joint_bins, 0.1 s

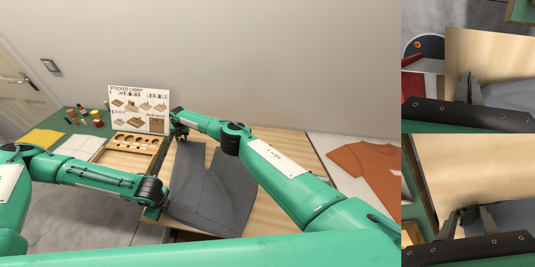R joints 73 -12 -93 29 -99 76 53, 720 83 170, -1 0 -100, -18 -98 1, 44. L joints 74 41 -115 136 54 -75 -5, 316 149 177, 0 -1 -100, 96 -29 1, 4. Torso joints 677. Base. Camera 137 -3 820, 70 -4 -71, -6 -100 0

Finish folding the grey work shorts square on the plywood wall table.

128 128 128 127 128 128 128 103 128 128 128 128 128 128 128 9 128 128 128 128
